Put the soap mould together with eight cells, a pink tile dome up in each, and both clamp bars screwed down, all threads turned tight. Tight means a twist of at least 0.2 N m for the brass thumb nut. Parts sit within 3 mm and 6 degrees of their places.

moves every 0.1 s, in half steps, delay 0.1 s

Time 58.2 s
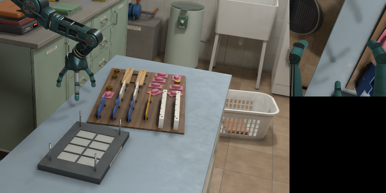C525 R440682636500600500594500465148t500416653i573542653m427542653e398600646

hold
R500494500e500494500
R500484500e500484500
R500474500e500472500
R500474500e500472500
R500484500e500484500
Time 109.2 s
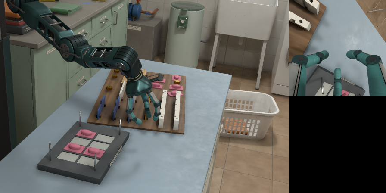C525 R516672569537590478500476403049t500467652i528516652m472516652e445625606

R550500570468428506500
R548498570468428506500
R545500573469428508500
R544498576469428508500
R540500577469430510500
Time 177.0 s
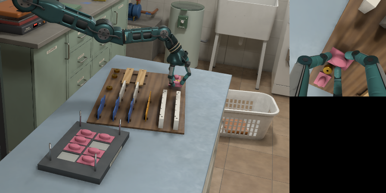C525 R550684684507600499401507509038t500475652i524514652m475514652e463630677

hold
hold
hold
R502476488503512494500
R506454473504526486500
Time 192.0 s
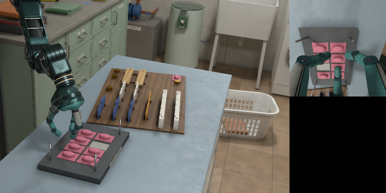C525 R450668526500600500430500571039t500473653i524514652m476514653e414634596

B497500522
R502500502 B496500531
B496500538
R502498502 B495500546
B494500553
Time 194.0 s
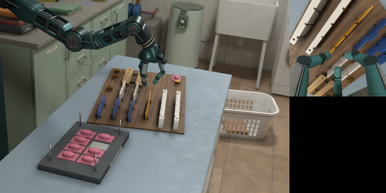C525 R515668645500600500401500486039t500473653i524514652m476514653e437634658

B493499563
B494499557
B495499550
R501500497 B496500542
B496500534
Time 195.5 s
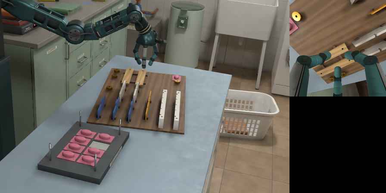C525 R511668687500600501408500460039t500473653i524514652m476514653e434634679

B550500500
B559500500
B563500499
B563500498
B559500498
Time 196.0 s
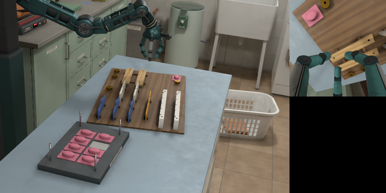C525 R519668713500600500408500460039t500473653i524514652m476514653e440634701

B553500498
B542500498
B529500498
B514500499
hold
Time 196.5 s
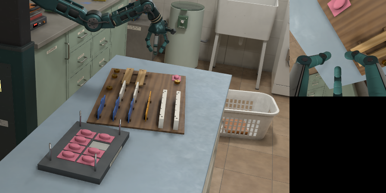C525 R525668734500600500408500461039t500473653i524514652m476514653e447634724

B500500499
B502500499
B503500499
B504500499
B505500499
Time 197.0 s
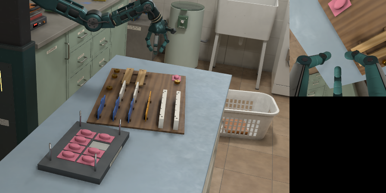C525 R525668734500600500408500461039t500473653i524514652m476514653e447634726

B506500500
B507500500
B508500500
B508500500
B509500500
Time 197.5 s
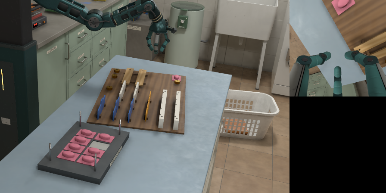C525 R526668738500600500408500461039t500473653i524514652m476514653e448634730

B510500500
B510500499
B510500499
B511500499
B511500500
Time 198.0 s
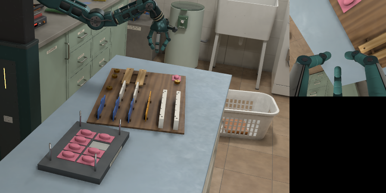C525 R527668742500600500408500461039t500473653i524514652m476514653e450634734

B511500500
B511500500
B511500500
B511500500
B511500499
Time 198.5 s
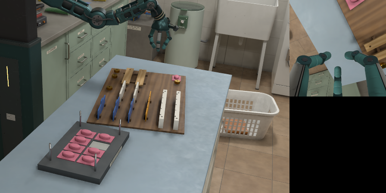C525 R529668747500600500408500461039t500473653i524514652m476514653e451634739

B511500499
B511500499
B511500500
B510500500
B509500500
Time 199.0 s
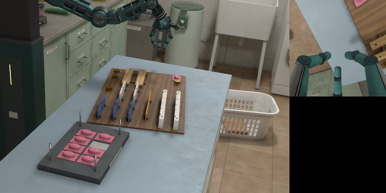C525 R531668753500600500408500461039t500473653i524514652m476514653e453634745

B508500499
B508500499
B507500500
B506500500
B505500500
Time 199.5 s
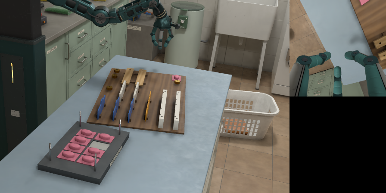C525 R532668756500600500408500461039t500473653i524514652m476514653e454634748

B504500500
B503500500
B503500500
hold
hold
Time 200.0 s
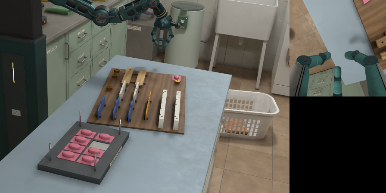C525 R532668758500600500408500461039t500473653i524514652m476514653e454634750

hold
hold
hold
hold
hold
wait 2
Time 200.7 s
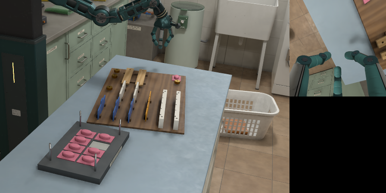C525 R532668758500600500408500461039t500473653i524514652m476514653e454634750

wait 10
B498500500
B489500501
B474500503
B459500504
B448500505
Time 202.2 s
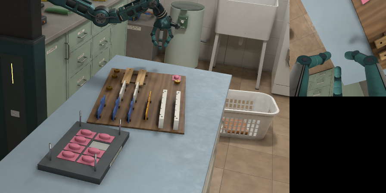C525 R530668754500600500408500461039t500473653i524514652m476514653e452634742

B442500506
B441500507
B446500507
B457500506
B471500504
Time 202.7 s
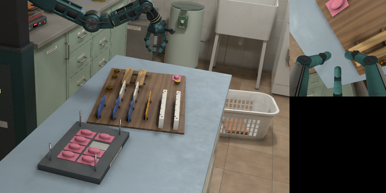C525 R523668730500600500409500459039t500473653i524514652m476514653e445634721

B487500502
hold
hold
hold
hold
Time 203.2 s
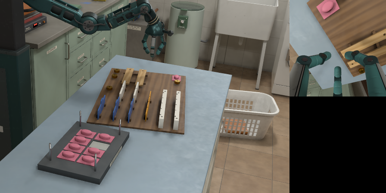C525 R521668725500600500409500458039t500473653i524514652m476514653e443634714

hold
B500500498
B501500493
B502500485
B503500475
